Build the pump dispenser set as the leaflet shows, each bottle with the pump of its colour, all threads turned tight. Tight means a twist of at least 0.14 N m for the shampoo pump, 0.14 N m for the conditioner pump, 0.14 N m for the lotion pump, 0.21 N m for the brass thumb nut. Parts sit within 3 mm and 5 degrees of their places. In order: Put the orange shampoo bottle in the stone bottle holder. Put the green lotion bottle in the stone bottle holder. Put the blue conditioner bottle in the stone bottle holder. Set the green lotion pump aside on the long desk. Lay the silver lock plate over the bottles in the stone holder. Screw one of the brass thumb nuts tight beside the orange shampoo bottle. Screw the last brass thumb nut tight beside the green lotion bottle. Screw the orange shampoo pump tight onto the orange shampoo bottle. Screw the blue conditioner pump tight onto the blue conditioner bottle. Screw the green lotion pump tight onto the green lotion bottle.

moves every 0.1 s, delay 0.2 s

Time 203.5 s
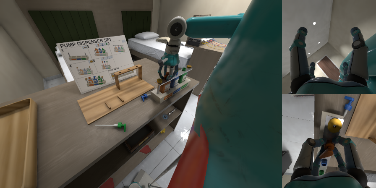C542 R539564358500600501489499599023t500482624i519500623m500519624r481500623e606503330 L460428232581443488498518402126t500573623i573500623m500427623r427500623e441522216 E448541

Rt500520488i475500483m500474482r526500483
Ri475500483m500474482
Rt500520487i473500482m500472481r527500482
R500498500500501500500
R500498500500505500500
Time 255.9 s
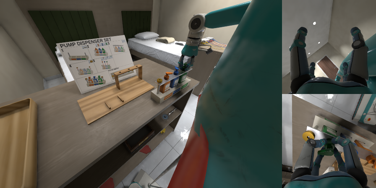C542 R570563382499600500402500481020t500485623i518500624m500518623r484500623e615490328 L460428232581443488498518402126t500573623i573500623m500427623r427500623e441522216 E448541

R500499499501557501500i481500490m501481490r514500493
R500499499500557500500t500514493i479500488m501479488r517500491
R500499500500557500500t500512494i481500490m501481490r514500493
R500500500500557500500m501481490
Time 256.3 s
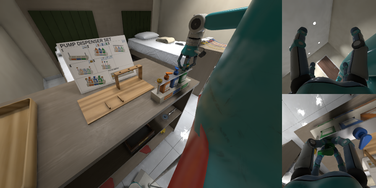C542 R570563382499600500420499560020t500485623i518500623m500518623r484500622e614495326 L460428232581443488498518402126t500573623i573500623m500427623r427500623e441522216 E448541

R500500500500557500500m501481490
R500499500501557500500t500514493i478500488m501479488r517500491
R500499500501557500500t500512494i481500490m501481490r514500493
R500499500500557501500m502481490
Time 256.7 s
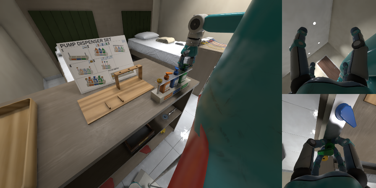C541 R570563382500600500492500600020t500485623i518500623m500518623r484500622e613501325 L460428232581443488498518402126t500573623i573500623m500427623r427500623e441522216 E448541

R500500499500557501500m502481490
R500500499500557500500m502481490
R500499499500557500500m502481490
R501499500500557500500m502481490
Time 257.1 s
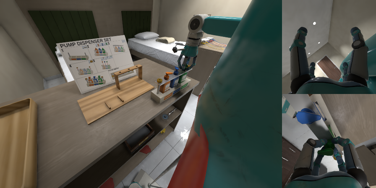C542 R570563382499600500569500573020t500485623i518500623m500518623r484500622e610508322 L460428232581443488498518402126t500573623i573500623m500427623r427500623e441522216 E448541

R500499500500557500500m502481490
R500500499500553500500t500509496i485500493m502485493r511500495
R500500499500534500500t500503499i495500498m501495498r504500499
R501499499t500499500i501500500m500501500r499500500
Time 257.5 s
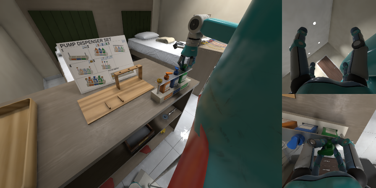C542 R570563382499600500600501498020t500485623i518500623m500518623r484500622e606516320 L460428232581443488498518402126t500573623i573500623m500427623r427500623e441522216 E448541

Rt500498500i502500500m500502500r498500500
Rt500497500i503500500m500503500r497500500
R500499499500498500500t500496500i504500500m500504500r496500500
R500499500500492500500t500490500i509500500m500509500r490500500
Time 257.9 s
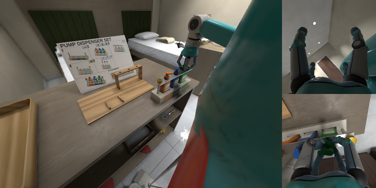C542 R570563382499600500595501468024t500483623i520500624m500520624r482500623e603519319 L460428232581443488498518402126t500573623i573500623m500427623r427500623e441522216 E448541

R500499500500473500500m500507500
R500499500500454500500i505500499
R501498500500445500500
R501498500500443500500t500499500
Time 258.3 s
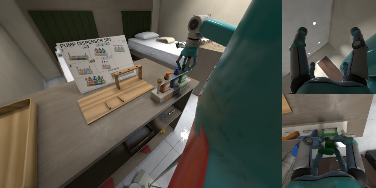C542 R570564382499600500599501486040t500474623i527500624m500527624r475500623e605517319 L460428232581443488498518402126t500573623i573500623m500427623r427500623e441522216 E448541

R500499500500443500500
R500499500500443500500
R501499500500442500500
R501499499500443500500
